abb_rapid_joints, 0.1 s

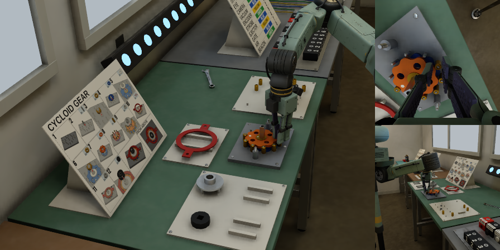R joints 66 105 -85 135 104 -83 27, 560 17 45, 0 -1 -100, -67 74 0, 19. Torso joints 569. Base. Camera 679 1383 912, 10 -85 -52, -99 -8 -6
MoveAbsJ [66.1,105.0,-85.0,135.0,104.1,-83.3,26.8], vmax, fine, tool0;
g_MoveTo 18.5;
Set_torso [568.7];
Set_base [0.0,0.0,0.0];

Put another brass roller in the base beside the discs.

MoveAbsJ [66.2,105.1,-84.3,134.9,104.7,-83.6,26.7], vmax, fine, tool0;
g_MoveTo 26.3;
Set_base [0.0,-0.1,0.0];
